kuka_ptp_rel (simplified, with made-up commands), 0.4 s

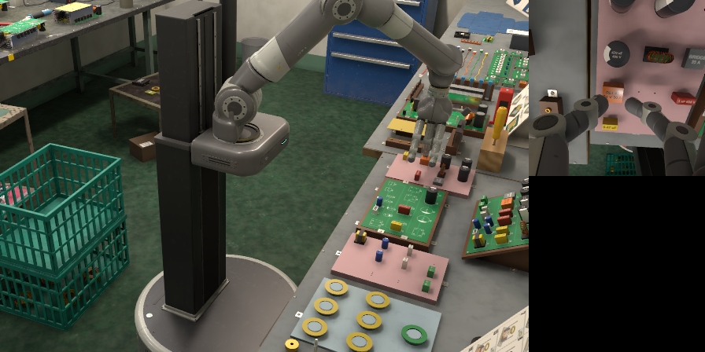R joints -17 36 22 91 -34 67 113, 556 319 71, -1 -1 -100, 6 -100 1, 20, tips 0 -23 176, 30 122 159, 0 21 178, -30 124 157. Torso joints 655. Base. Camera 777 -1396 881, -36 79 -49, 90 43 3

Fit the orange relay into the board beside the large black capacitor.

PTP_REL {A1 -0.62, A2 0.45, A3 -0.39, A4 -0.17, A5 0.31, A6 -0.59, A7 2.49}
GRIP(20.7)
